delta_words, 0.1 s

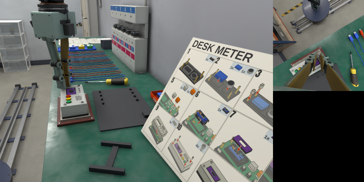R -263 266 695, 0 100 0, 33 0 94, 15. Base. Camera 346, 1 40 92, 100 -1 0

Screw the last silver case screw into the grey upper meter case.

R right 0 tipaway 0 B500500500
